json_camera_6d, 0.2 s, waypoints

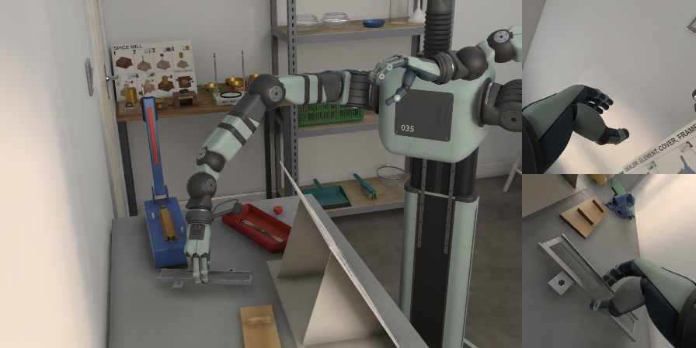R -130 230 1365, 4 93 37, -11 38 -92, 35, tips 13 12 105, 20 60 106, 6 60 105, -8 35 47. L 246 -171 1212, -71 71 3, 63 62 47, 49, tips 12 -8 104, 17 -70 105, 4 -70 105, -11 -71 102. Base. Camera 755, -4 -93 -37
{"right": {"position": [-0.130, 0.230, 1.365], "rotation": [0.993, 0.006, -0.118, -0.112, 0.376, -0.920], "gripper": 0.035, "thumb": [0.013, 0.012, 0.105], "index": [0.020, 0.060, 0.106], "middle": [0.006, 0.060, 0.105], "ring": [-0.008, 0.035, 0.047]}, "left": {"position": [0.246, -0.171, 1.212], "rotation": [-0.313, -0.348, 0.884, 0.633, 0.617, 0.467], "gripper": 0.049, "thumb": [0.012, -0.008, 0.104], "index": [0.017, -0.070, 0.105], "middle": [0.004, -0.070, 0.105], "ring": [-0.011, -0.071, 0.102]}, "base": [0.000, 0.000, 0.000]}

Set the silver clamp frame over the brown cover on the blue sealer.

{"right": {"position": [-0.130, 0.227, 1.364], "rotation": [0.993, 0.006, -0.118, -0.111, 0.377, -0.919], "gripper": 0.020, "thumb": [0.014, 0.027, 0.103], "index": [0.019, 0.054, 0.105], "middle": [0.005, 0.053, 0.103], "ring": [-0.008, 0.035, 0.047]}, "left": {"position": [0.246, -0.171, 1.212], "rotation": [-0.313, -0.346, 0.884, 0.633, 0.618, 0.466], "gripper": 0.049, "thumb": [0.013, -0.008, 0.104], "index": [0.017, -0.070, 0.105], "middle": [0.004, -0.070, 0.105], "ring": [-0.011, -0.071, 0.102]}, "base": [0.000, 0.000, 0.000]}
